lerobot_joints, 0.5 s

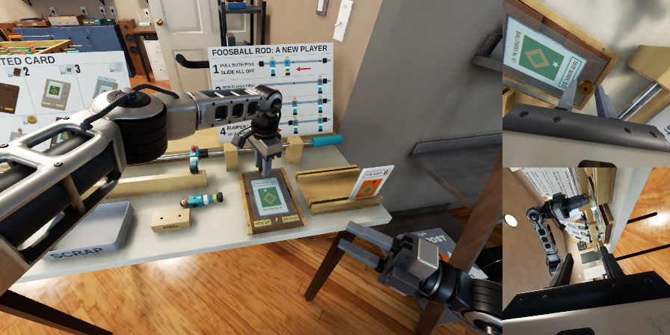R joints 71 75 -125 117 -133 -40 98, 353 -157 82, 47 88 -4, -7 -1 -100, 50. L joints 87 1 -104 42 -82 79 164, 574 36 47, 0 0 -100, 83 56 0, 34. Torso joints 419. Base. Head 7 42. Camera 123 11 459, 73 10 -67, 13 -99 0
{"right_j1.pos": 71.2, "right_j2.pos": 75.5, "right_j3.pos": -124.6, "right_j4.pos": 117.3, "right_j5.pos": -133.2, "right_j6.pos": -39.7, "right_j7.pos": 98.3, "right_grip.pos": 45, "left_j1.pos": 86.6, "left_j2.pos": 0.6, "left_j3.pos": -103.5, "left_j4.pos": 41.6, "left_j5.pos": -81.9, "left_j6.pos": 78.6, "left_j7.pos": 164.4, "left_grip.pos": 31, "t1.pos": 419.2, "forward.pos": 0.0, "left.pos": 0.0, "turn_left.pos": 0.0, "pan.pos": 7.5, "tilt.pos": 42.3}

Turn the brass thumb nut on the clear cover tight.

{"right_j1.pos": 71.2, "right_j2.pos": 75.5, "right_j3.pos": -124.6, "right_j4.pos": 117.3, "right_j5.pos": -133.2, "right_j6.pos": -39.7, "right_j7.pos": 98.3, "right_grip.pos": 45, "left_j1.pos": 86.6, "left_j2.pos": 0.6, "left_j3.pos": -103.3, "left_j4.pos": 41.9, "left_j5.pos": -82.2, "left_j6.pos": 78.6, "left_j7.pos": 157.6, "left_grip.pos": 11, "t1.pos": 419.2, "forward.pos": 0.0, "left.pos": 0.0, "turn_left.pos": 0.0, "pan.pos": 7.5, "tilt.pos": 42.3}
